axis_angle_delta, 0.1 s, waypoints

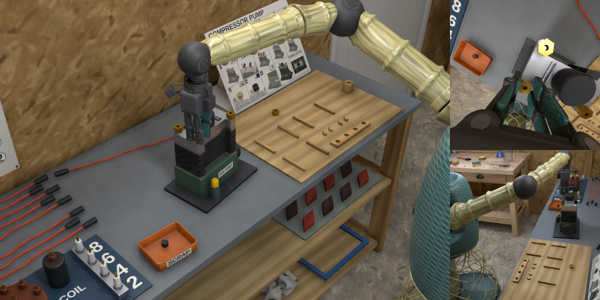R 783 117 240, 0 -1 -100, -3 -100 1, 23. Camera 92 1217 1197, 38 -69 -62, -88 -48 -1

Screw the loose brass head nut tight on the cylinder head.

position: 0.1 0.1 0.1; rotation: 0.00 0.02 -1.00 1.1; gripper: 0.0
